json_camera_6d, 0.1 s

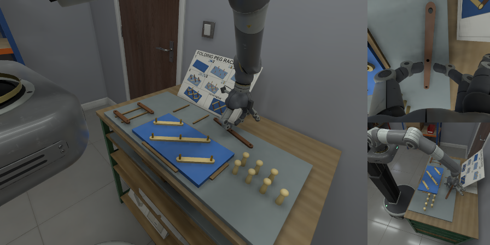R 220 14 790, -3 82 58, 85 -28 44, 20, tips 0 -23 158, 30 124 157, 0 20 160, -30 125 157. Base. Camera 493, 6 -83 -56
{"arm": {"position": [0.220, 0.014, 0.790], "rotation": [-0.519, -0.507, 0.688, 0.854, -0.280, 0.438], "gripper": 0.020, "thumb": [0.000, -0.023, 0.158], "index": [0.030, 0.124, 0.157], "middle": [0.000, 0.020, 0.160], "ring": [-0.030, 0.125, 0.157]}, "base": [0.000, 0.000, 0.000]}

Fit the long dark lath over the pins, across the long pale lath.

{"arm": {"position": [0.220, 0.020, 0.794], "rotation": [-0.519, -0.505, 0.689, 0.854, -0.273, 0.443], "gripper": 0.020, "thumb": [0.000, -0.023, 0.158], "index": [0.030, 0.125, 0.157], "middle": [0.000, 0.020, 0.160], "ring": [-0.030, 0.125, 0.157]}, "base": [0.000, 0.000, -0.001]}
